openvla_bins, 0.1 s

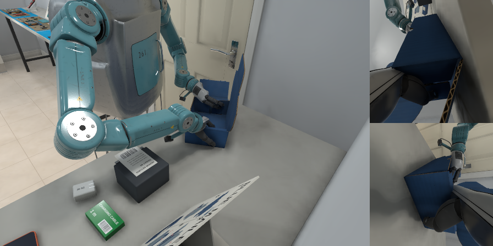R 103 66 831, 57 71 41, 18 -60 78, 10, tips 14 34 123, 20 59 124, 4 60 124. L 152 -75 988, 87 47 18, -4 -30 95, 0, tips 14 -41 124, 21 -50 124, 3 -56 127. Base. Camera 555, 3 -82 -58

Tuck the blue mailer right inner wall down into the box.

128 122 123 128 128 128 0 128 128 128 128 128 128 128 128 128 128 128 128 128 128 128 0 128 128 128 128 128 128 128 128 128 128 128 128
